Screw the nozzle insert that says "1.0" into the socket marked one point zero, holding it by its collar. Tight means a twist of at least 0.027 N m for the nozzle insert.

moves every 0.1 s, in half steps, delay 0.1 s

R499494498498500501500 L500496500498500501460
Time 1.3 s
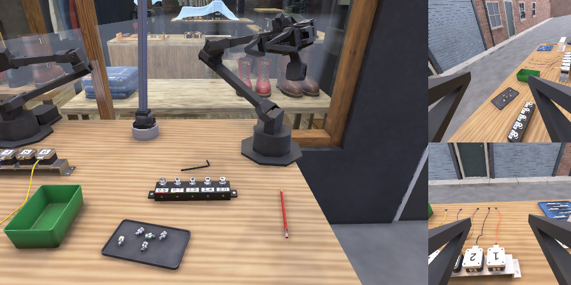C528 R307565419504531405400494494066 L522526410426521436442528576066

L500494497502508506460
L499492496507520515460
L496494493519538526464
L493500485529552533500
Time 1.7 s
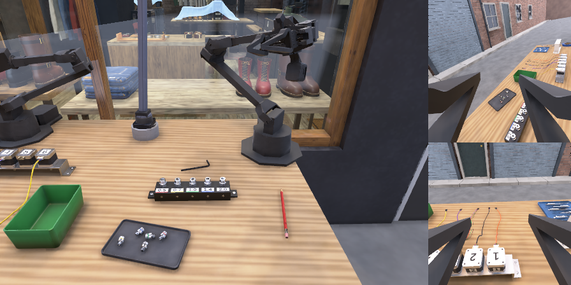C528 R308565419504531405400494494066 L522526410420519443447522582035

L482508479540564534500
L474520472547570531500
L462530464554572520500
L455540457556572507500
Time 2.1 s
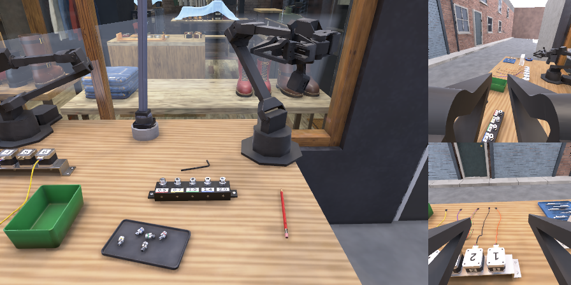C528 R308565419504531405400494494066 L519529407403513477477494597017

L447548450555570490500
L443554443549568474500
L440556439540562461500
L439558434530558448500
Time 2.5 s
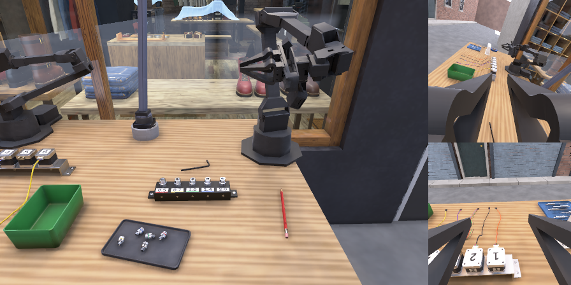C528 R308565419504531405400494494066 L511537399404523518510467594017

L440560433517552440500
L440564433508548435500
L440564433500542432500
L437564433491536428500
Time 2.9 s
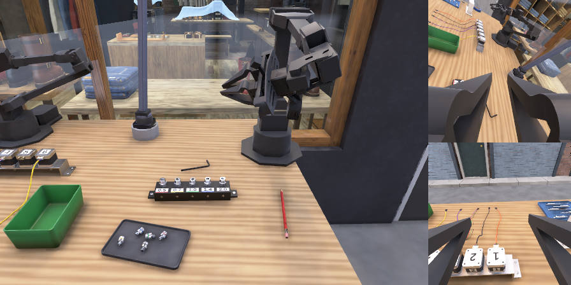C528 R308565419504531405400494494066 L502547390425548545520453586017

L436564431485530426500
L435566430479526426500
L433568428473520426500
L432568429466516426500
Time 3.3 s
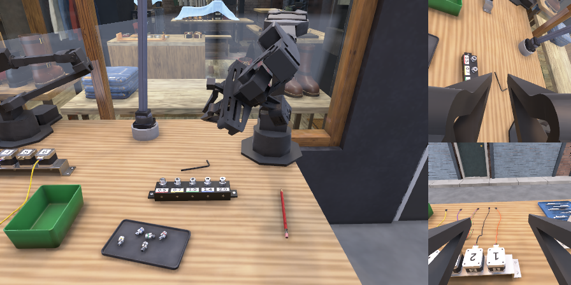C528 R308565419504531405400494494066 L494557381453573550515451586017

L429568429462510427500
L428568428456508430500
L426570426452504431500
L424572426448500434500
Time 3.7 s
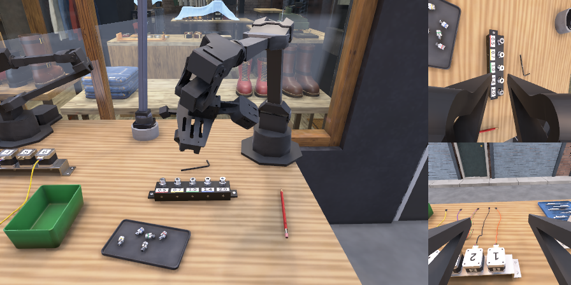C528 R308565419504531405400494494066 L483570369493594533501467594017

L419576424443496436500
L415582422438494440500
L415588425439496450500
L419590430446496462500
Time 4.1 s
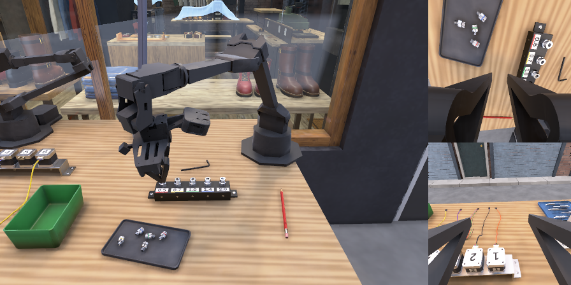C528 R308565419504531405400494494066 L472584358526596506492496600017

L431580441459498477500
L447562453
L466538469485500497500
L479514481
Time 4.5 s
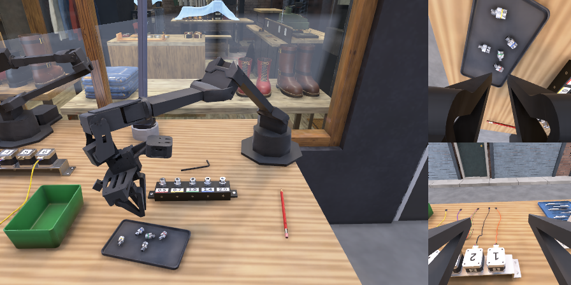C528 R307565419504531405400494494066 L463597351536593491491513599017

hold
hold
L493488495494500502500
L500494497496498495500
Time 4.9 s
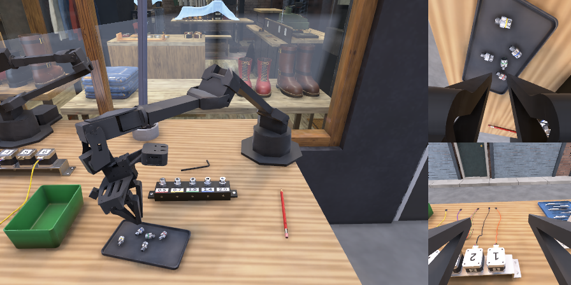C528 R307565419504531405400494494066 L463598351537593490491514599017

L507506499498498488500
L513520502499496483500
L514530504500496482500
L508536503498498486500
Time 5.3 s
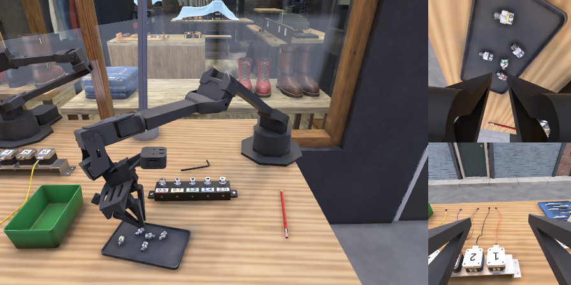C528 R307565419504531405400494494066 L465602351544589491491514599017

L505536503499498490500
L501526502
L501520502
L500510500
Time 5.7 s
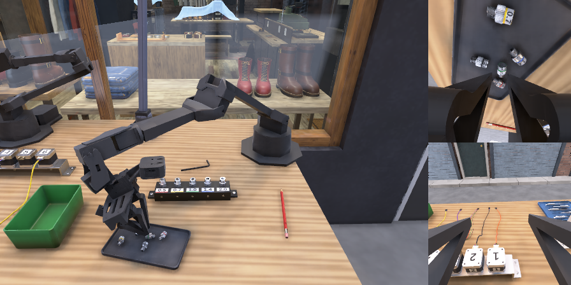C528 R307565419504531405400494494066 L465608351548587492491514599017

hold
hold
hold
L497498500
L498502501
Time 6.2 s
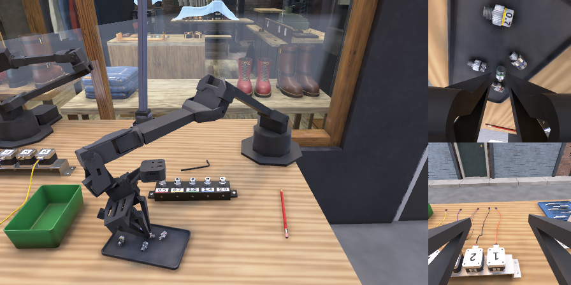C528 R307565419504531405400494494066 L465609352548587492491514599017

L498506501
L497504500498502501500
hold
hold
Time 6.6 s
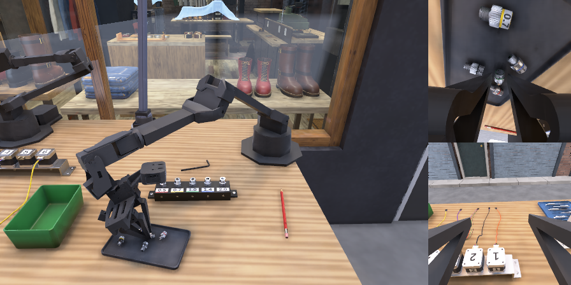C528 R307565419504531405400494494066 L466610352548587492491514599017

L497494500
hold
L497494500500500500482
L497492500
hold
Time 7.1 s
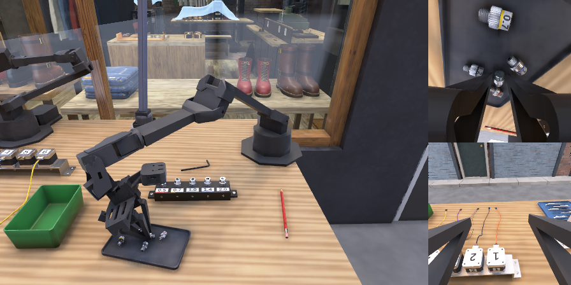C528 R307565419504531405400494494066 L466611352548587492491514599011

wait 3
L495458494494502505500
L494426492491502511500
L502400499500510516500
L510378512514520522500
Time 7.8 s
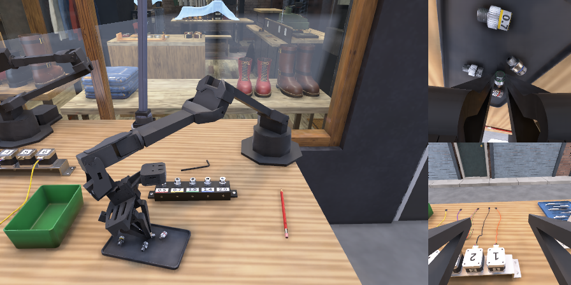C528 R307565419504531405400494494066 L466610352548587493492513599011

L523368533538542536500
L534376555563562546500
L541394570576578558500
L546410579581582567500
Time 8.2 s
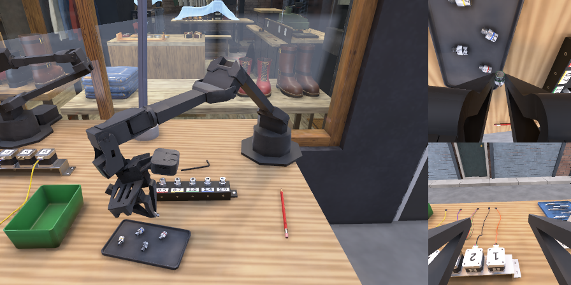C528 R307565419504531405400494494066 L469599358535593507516487598011

L547426583578578576500
L546436584573572582500
L544446586567562588500
L543454587559552591500
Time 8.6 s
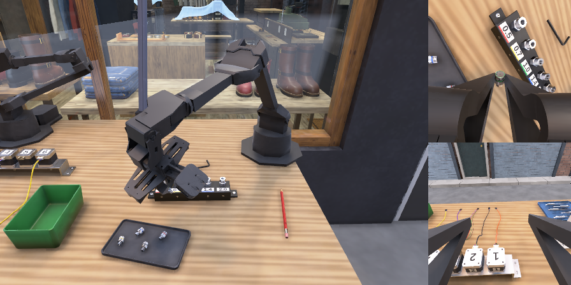C528 R307565419504531405400494494066 L477594372507589545569463562011

L540462587554542594500
L539472585551530593500
L535494581547516586500
L530512572544506570500
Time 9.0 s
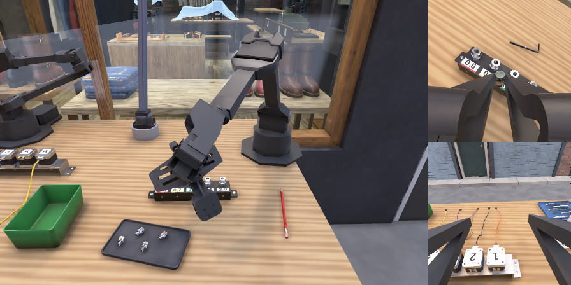C528 R307565419504531405400494494066 L484594386482567572592486537011

L522518557536498548500
L515518540527496529500
L508514525
L505508515511498507500
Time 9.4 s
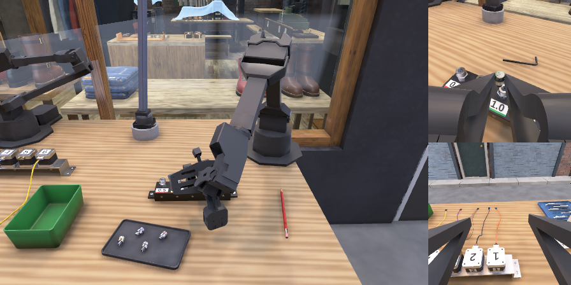C528 R307565419504531405400494494066 L487598393469549581593499536011

hold
hold
L501500504
L502506509503502500500
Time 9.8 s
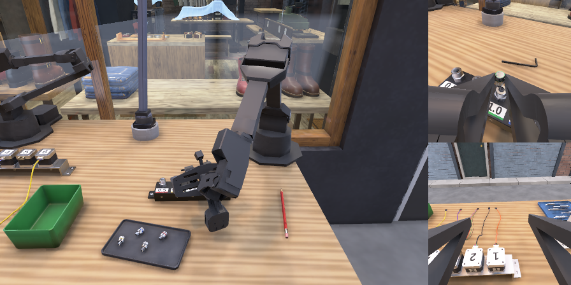C528 R307565419504531405400494494066 L487598394469548582593499536011

L502512512
L502516512
L501514507
L500510506
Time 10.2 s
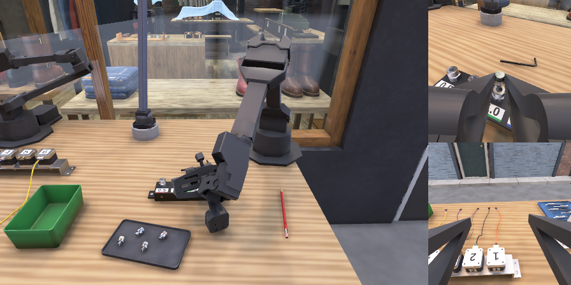C528 R307565419504531405400494494066 L487601395470547583594498535011

hold
hold
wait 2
L499500498497502500500
L498500494496502501500
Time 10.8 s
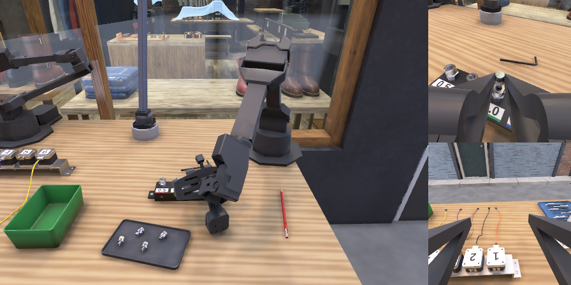C528 R307565419504531405400494494066 L487601395470547583594498535011

L498502494
L496502493496500501500
L497504497
L498504501498500501500
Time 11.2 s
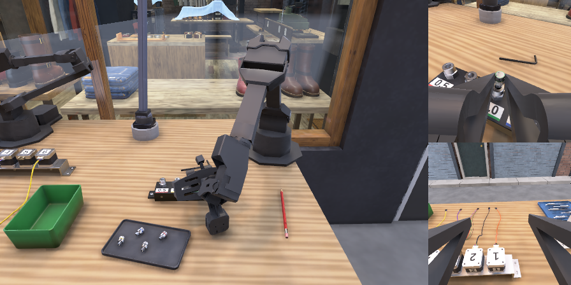C528 R307565419504531405400494494066 L488602395470548583594498535011

hold
hold
L500500503500500500500
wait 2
L499498498
L496496495499500498500
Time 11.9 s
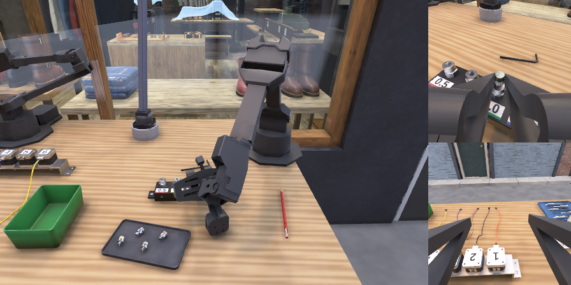C528 R307565419504531405400494494066 L488603395470548583594498535011

L498496494497500500500
L498496494
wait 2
L498496494497502500514
hold
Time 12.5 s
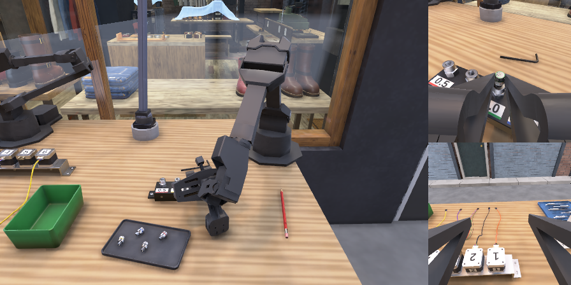C528 R307565419504531405400494494066 L488603395470548582594498535014

hold
L496494495498500501500
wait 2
L497478497489492483500
L497464497480482464500
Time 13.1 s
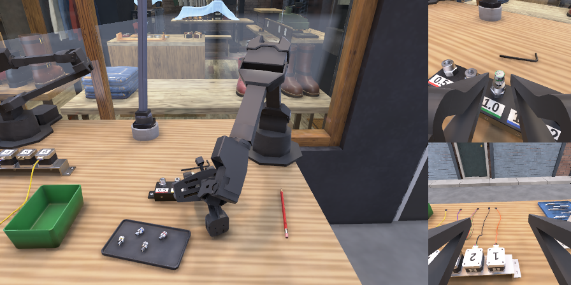C528 R307565419504531405400494494066 L488603395471549582594496535025

L499458496468468438500
L496452493458456420500
L497460490452442412500
L495464488447432411500
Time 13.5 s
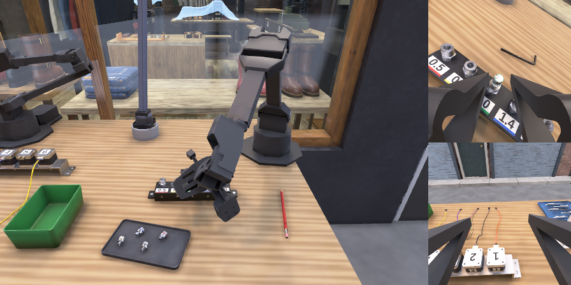C528 R307565419504531405400494494066 L488601394480570569576466556025

L497468490444426419500
L497468490442420429500
L495470491439416441500
L492470491436414452500
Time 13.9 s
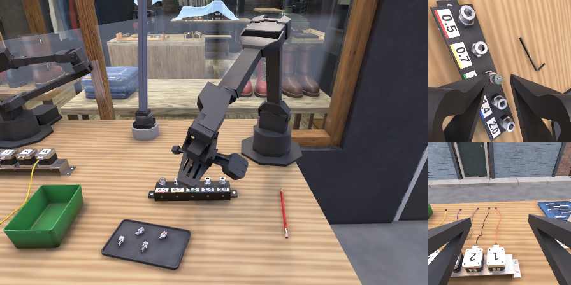C528 R307565419504531405400494494066 L488600393494591541526462589025

L492472491436412465500
L491472492437414475500
L492474494441418487500
L490476495448428494500
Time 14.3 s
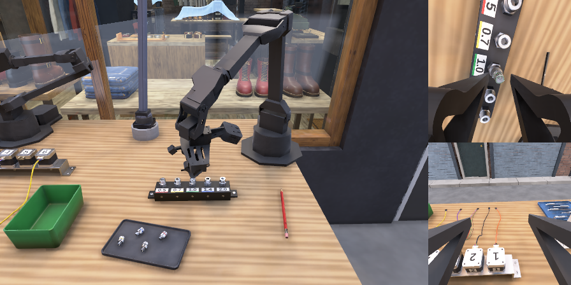C528 R307565419504531405400494494066 L487599392502599510474491596025

L492480497459446501500
L493482498471466503500
L496482498481482506500
hold
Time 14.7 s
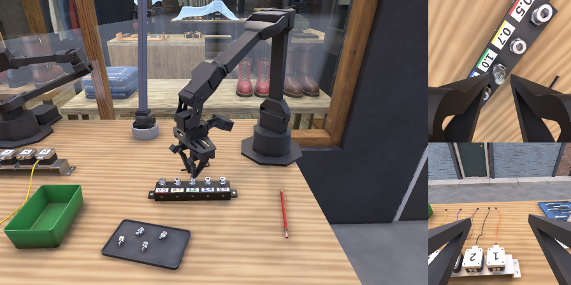C528 R307565419504531405400494494066 L487600392504600495452506587025

hold
L496480498494500505500
L495480497
L496488495497498503500
L496496493498498501475
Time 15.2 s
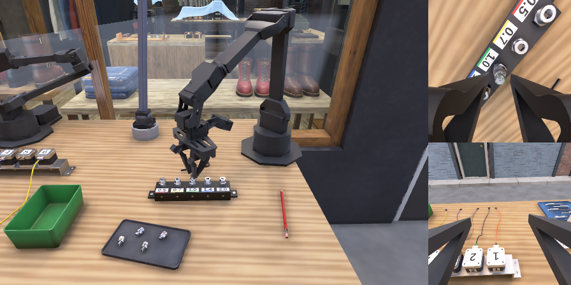C528 R307565419504531405400494494066 L487600392504600494450507586025

L495498491
hold
L495498491
hold
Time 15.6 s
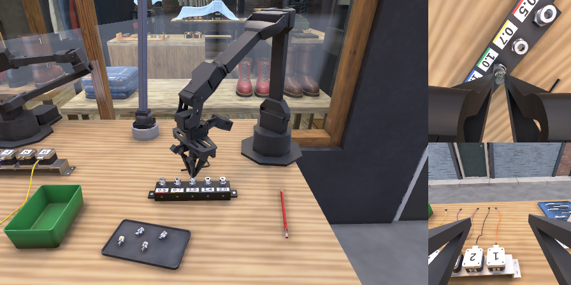C528 R307565419504531405400494494066 L487600392504600494449507586011

hold
L496496493502546499500
L498494491502594496500
L498494491505634493500
L497494490505646493500
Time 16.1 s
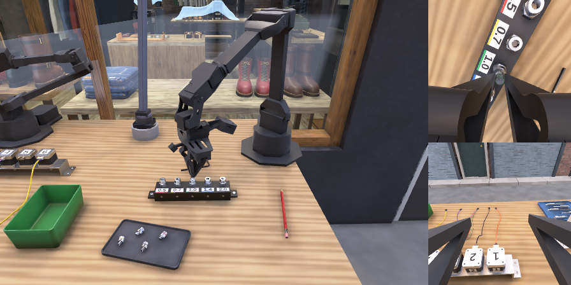C528 R307565419504531405400494494066 L487600392504600494487506599011

L497494490505648493500
L495494491505650493500
L495494491503650492500
L494494492505650490500
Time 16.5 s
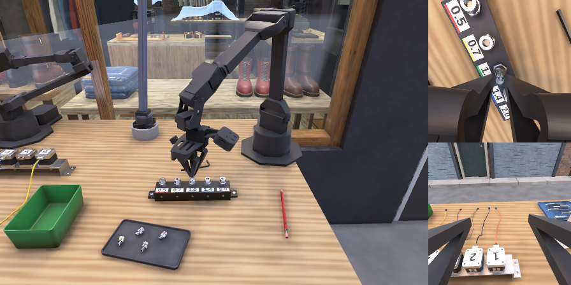C528 R307565419504531405400494494066 L487600391503600494565502576011

L492494494505650490500
L492492494505652490500
L492492497505654490500
L492492497505654490500
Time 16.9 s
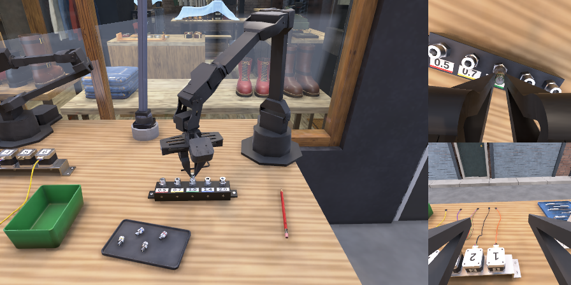C528 R307565419504531405400494494066 L486600391504600495600496502011

L492492499503654492500
L492492499503654492500
L493490501503654492500
L493488501503654492500
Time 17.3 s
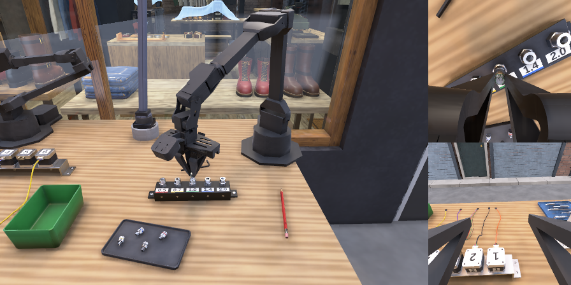C528 R307565419504531405400494494066 L486600391504600494574493433011

L496486501503654492500
L496484501503654492500
L497484500502654493500
L497484500502652493500
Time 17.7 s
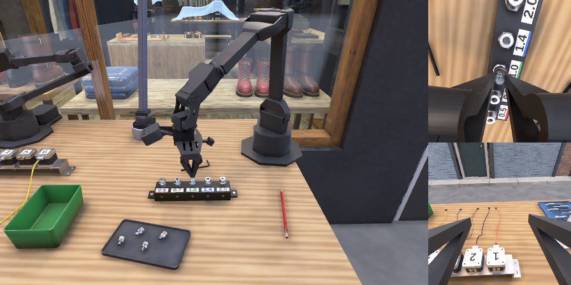C528 R307565419504531405400494494066 L485600392504600494486495401011

L500484500502652493500
L500484500500652494500
L502484499500652494500
L503486497500652494500
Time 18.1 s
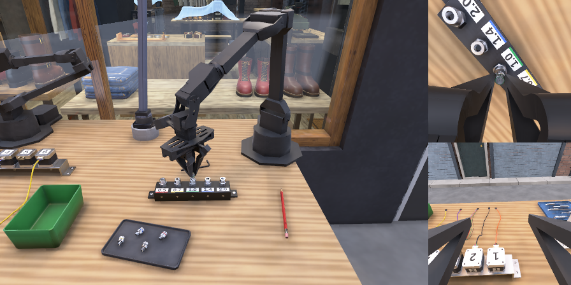C528 R307565419504531405400494494066 L486600392505600495423500436011

L502486496500652494500
L502486496500652494500
L503486495500652494500
L502486493502644496500
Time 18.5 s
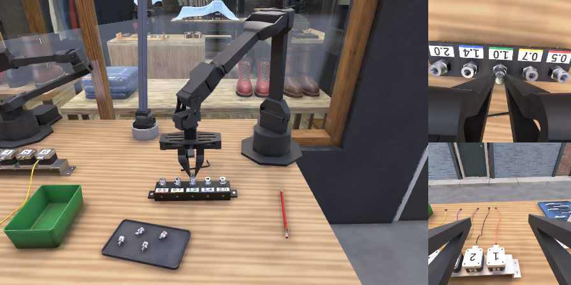C528 R307565419504531405400494494066 L486600392505600494401506516011

L500486494499604498500
L500486494498558501500
hold
hold
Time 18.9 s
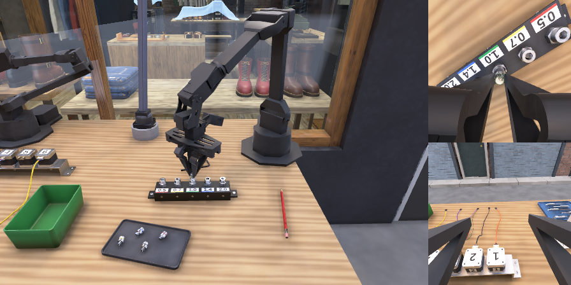C528 R307565419504531405400494494066 L487600392505600494425507566011

L498486494495500504510
hold
hold
hold
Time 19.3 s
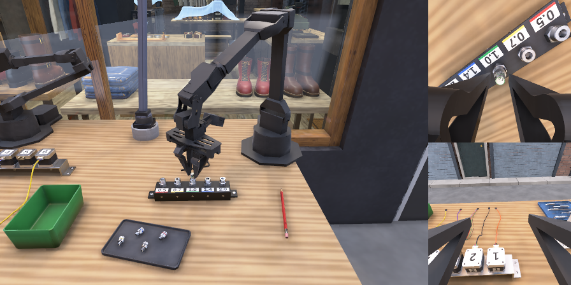C528 R307565419504531405400494494066 L487600392505600494426507566021

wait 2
L496486495495454507500
L496486495492406509500
L496486495491366511500
L496486495489352512500
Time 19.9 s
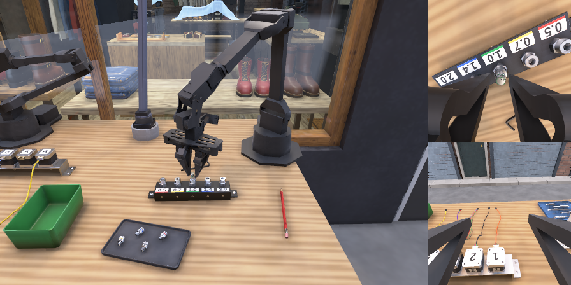C528 R307565419504531405400494494066 L487600392505600494406506533021

L496486495489350512500
L495486497490350513500
L495486497490350513500
L495486497490348513500
